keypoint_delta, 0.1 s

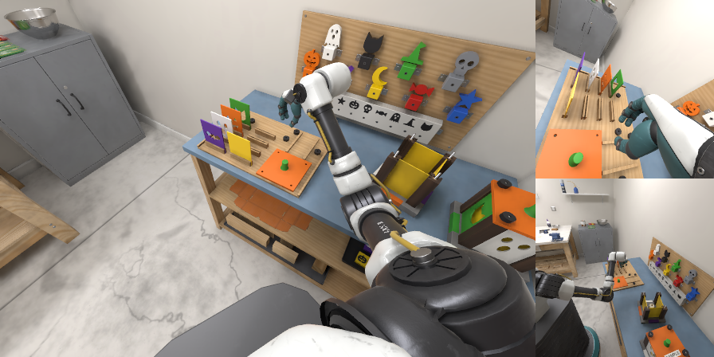R 75 435 607, -7 99 9, -51 -12 85, 26, tips 15 26 124, 23 67 125, 6 68 125, -10 40 66, -21 39 59. Base. Head -29 49. Camera 642, 1 77 63, 100 -2 0

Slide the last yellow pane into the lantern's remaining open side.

R468503499501501494513501509t500500500i500501500m500501500r500500500l500500499 B500500500 E500499
